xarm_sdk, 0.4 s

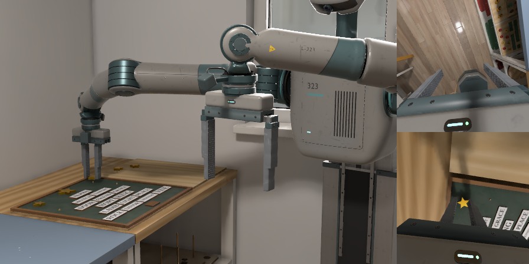R 250 -851 39, 0 0 -100, -26 97 0, 35. L 709 92 272, 0 0 -100, 0 -100 0, 128. Camera 1659 751 572, -77 -61 -18, -62 78 0
right.set_servo_cartesian([249.8, -850.6, 39.1, -179.9, 0.0, -165.2])
right.set_gripper_position(232)
left.set_servo_cartesian([709.2, 91.7, 272.2, -180.0, 0.1, 0.0])
left.set_gripper_position(850)

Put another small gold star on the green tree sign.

right.set_servo_cartesian([247.7, -852.2, 29.6, -180.0, 0.0, -166.3])
right.set_gripper_position(166)
left.set_servo_cartesian([709.3, 91.7, 272.0, -180.0, 0.1, 0.0])
